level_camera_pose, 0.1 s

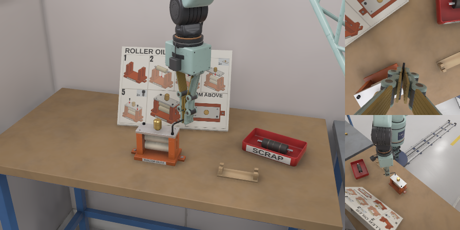R 48 576 1103, 1 100 -2, 66 -2 -75, 3. Camera 721, 0 46 89, 100 0 0
R512644526501600498566498425003

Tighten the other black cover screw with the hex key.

R514644523501600497549497413000
